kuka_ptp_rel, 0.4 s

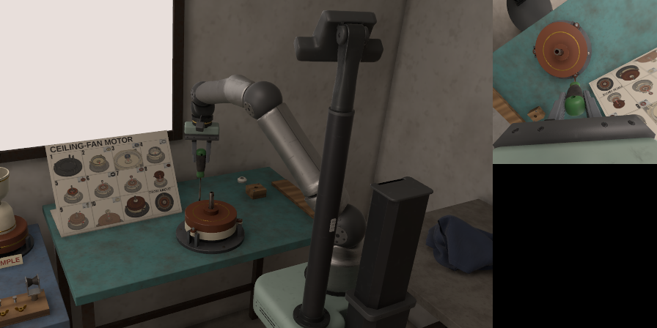R joints -38 38 -37 78 23 71 -158, 610 151 1044, 0 0 -100, 39 92 0, 32. Torso joints 519. Camera -845 797 1748, 79 -45 -41, -47 -88 6

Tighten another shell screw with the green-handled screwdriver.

PTP_REL {A1 0.12, A2 0.29, A3 0.51, A4 0.59, A5 -0.16, A6 -1.04, A7 -1.29}
GRIP(0.0)
